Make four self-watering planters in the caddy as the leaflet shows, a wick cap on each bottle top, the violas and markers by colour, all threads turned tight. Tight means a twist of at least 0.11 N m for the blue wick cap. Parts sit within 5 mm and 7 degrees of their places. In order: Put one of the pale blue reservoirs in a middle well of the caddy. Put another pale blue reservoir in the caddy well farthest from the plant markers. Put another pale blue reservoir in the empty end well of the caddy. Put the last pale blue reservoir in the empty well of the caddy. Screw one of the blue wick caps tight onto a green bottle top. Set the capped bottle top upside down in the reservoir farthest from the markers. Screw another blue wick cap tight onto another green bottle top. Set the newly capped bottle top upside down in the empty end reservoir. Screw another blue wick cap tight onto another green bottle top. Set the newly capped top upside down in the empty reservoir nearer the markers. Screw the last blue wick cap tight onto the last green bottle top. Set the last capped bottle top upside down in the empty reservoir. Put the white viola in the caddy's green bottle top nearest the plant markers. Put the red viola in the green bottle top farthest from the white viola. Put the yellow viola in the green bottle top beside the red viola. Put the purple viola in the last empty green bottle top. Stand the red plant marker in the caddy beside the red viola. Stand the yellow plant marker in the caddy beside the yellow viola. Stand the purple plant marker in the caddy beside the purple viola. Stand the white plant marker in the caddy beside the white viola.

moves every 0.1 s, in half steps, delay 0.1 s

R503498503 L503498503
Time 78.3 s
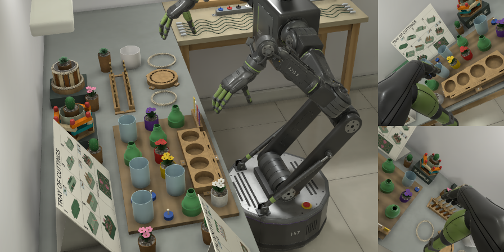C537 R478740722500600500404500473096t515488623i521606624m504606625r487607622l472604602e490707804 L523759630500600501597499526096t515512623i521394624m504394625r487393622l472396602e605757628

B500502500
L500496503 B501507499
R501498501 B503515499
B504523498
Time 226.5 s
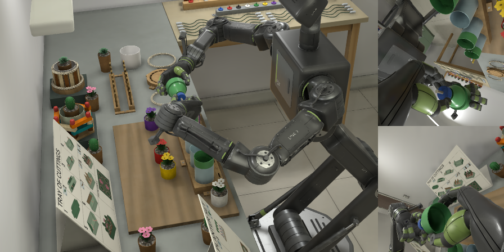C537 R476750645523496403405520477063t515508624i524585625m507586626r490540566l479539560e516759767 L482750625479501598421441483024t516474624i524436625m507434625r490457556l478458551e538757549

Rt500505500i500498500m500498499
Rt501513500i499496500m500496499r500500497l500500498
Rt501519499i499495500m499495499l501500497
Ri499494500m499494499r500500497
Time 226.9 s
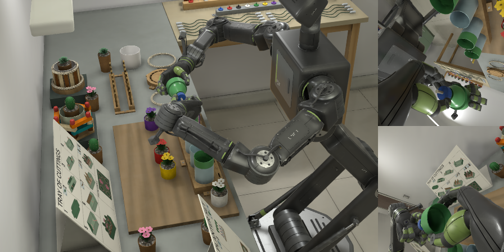C537 R475750645523496403405520477060t515508624i524583625m507584625r490540566l479539559e516759767 L482750625479501598421441483024t516474624i524436625m507434625r490457556l478458551e538757549

Ri499491499m500492498r500500497l501501497
Rr500500497
Rm500491499r500500497l500500498
Rt501516498m500492499r500500497l500500498
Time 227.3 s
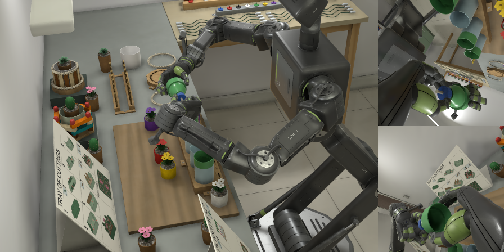C537 R476750645523496403405520476058t515510625i524583625m506583625r490540561l479540555e516759767 L482750625479501598421441483024t516474624i524436625m507434625r490457556l478458551e538757549

hold
Rm500493499r500501497l500501498
hold
hold
Rr499501499l500501499
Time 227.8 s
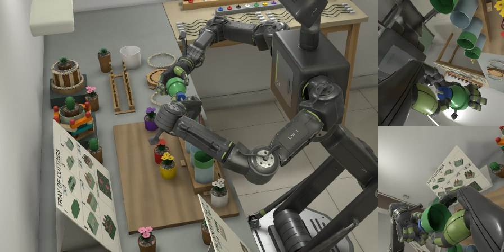C537 R476750645523496403405520476057t515511624i523582625m506583625r490541557l479540552e516759767 L482750625479501598421441483024t516474624i524436625m507434625r490457556l478458551e538757549

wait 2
R502498500511500464500r500501499l500501499 L502500500492500539500
R502496500523502425500 L500500500483500576500
R504494499527502410500 L502498500477502591500t500482495i498508498
R507498498526502403500 L502498499476502597500t500480494i498509498m499509497
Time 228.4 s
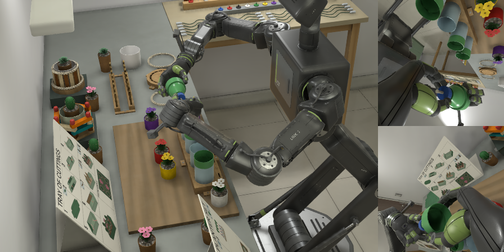C537 R475750646522497402414546479057t515510624i523582625m506583625r490542556l478542551e515752767 L481750625479500598441421487024t516474624i524436625m507434625r490457556l478458551e541757547

R505498497524500403500e468468465 L500498500477500599500t500477493i498510497m499510496
R502498499524498403500 L500498500475500599500i499512497
R502498499523498401500 L502496500475500599500i499511496m500511496
R502498499523500401500 L502496500475500599500
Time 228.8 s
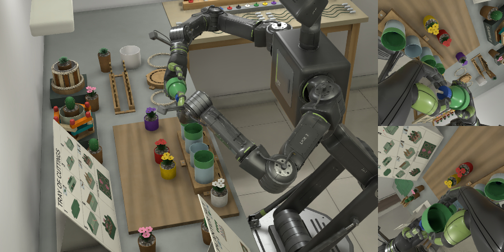C537 R476750645521499402468594492057t514511624i523582625m506583625r490542556l478542551e508744760 L481750625479501598511401503023t516473624i523436625m506434625r490457556l478458551e550758540

R503498497523500401500 L504496501477500599500
R503498497523500401500e469496443 L504498501478502597500
R502498499521500400500 L504498501475500599500
R500498498520500404500 L504500501476500597500
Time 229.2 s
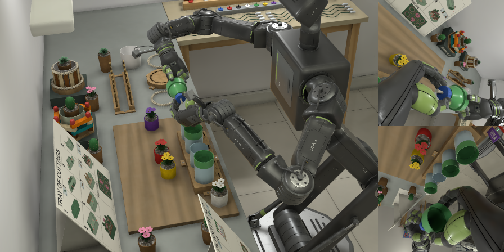C537 R476749645521500402542591509057t514511624i523583625m506583625r490542556l478542551e501743749 L481750625479500598575436516023t516473624i524436625m506434625r490457556l478458551e562765535

R500500498514500435500 L503500503484500564500
R500500500504500474500 L501500502496500524500
L503500503501500504500
hold
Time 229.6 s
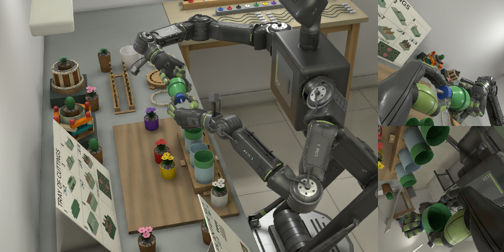C537 R476749645522500402578560517057t515511624i524583625m506583625r490542556l478542551e497745742 L481750625479501598596481521023t516473624i524436625m506434625r490457556l478458551e568772535

R500498500500502500500t502513499i500493500m500493499r500501500
R500498500t501505500i500497500m500497500
Rt500499500i500501500m500501500r500499500
R501498502t500497500i500503500m500503500r500499500
